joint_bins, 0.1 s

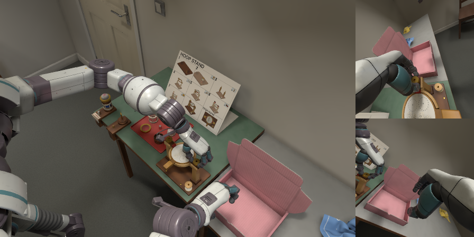R joints 69 78 -49 126 52 -48 34, 667 -324 323, 34 3 -94, 88 34 33, 56, tips 21 20 153, 30 96 155, 6 96 154. L joints 86 31 -74 103 57 -63 24, 704 -60 183, 0 1 -100, -69 73 0, 21, tips 22 -39 153, 33 -80 154, 9 -79 154. Torso joints 508. Base. Camera 430 -628 1164, 22 62 -75, 93 -36 -3

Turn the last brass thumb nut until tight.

128 128 128 128 128 128 128 119 128 128 128 128 128 128 128 128 128 129 126 129 118 155 129 85 13 128 128 128 128 128 128 128 128 128 128 128 128 128
